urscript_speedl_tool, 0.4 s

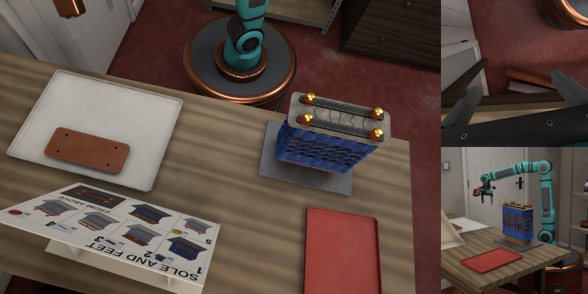R -387 698 807, 0 100 0, 100 0 -7, 110. Base. Camera 826, 4 91 40, 100 -5 0

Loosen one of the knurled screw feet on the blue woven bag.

speedl(in_tool([0.005, -0.001, 0.000, 0.00, 0.00, 0.00]), a=5)
rq_move(0)
set_base([0.024, 0.000, 0.000])
